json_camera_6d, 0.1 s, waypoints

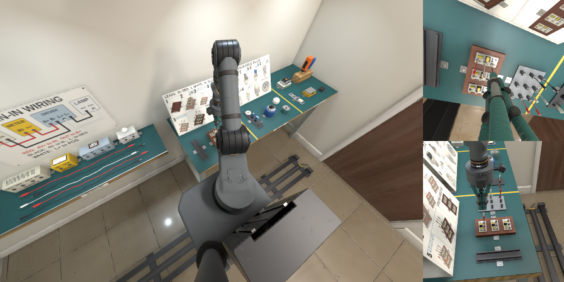R 38 -111 985, 0 53 85, -4 -85 53, 4. Camera 892, 0 -53 -85
{"arm": {"position": [0.038, -0.111, 0.985], "rotation": [-0.999, 0.031, -0.019, -0.037, -0.846, 0.531], "gripper": 0.004}}

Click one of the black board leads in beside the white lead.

{"arm": {"position": [0.040, -0.105, 0.994], "rotation": [-0.999, 0.033, -0.019, -0.038, -0.846, 0.533], "gripper": 0.000}}
